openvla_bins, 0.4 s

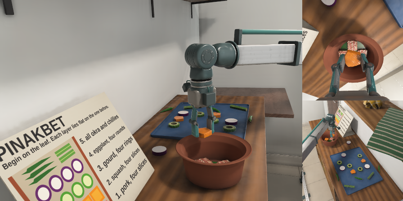R 160 91 815, 8 96 27, 92 -18 36, 42. Base. Camera 447, -8 -96 -26

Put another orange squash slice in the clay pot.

130 159 136 128 128 128 106 128 128 128
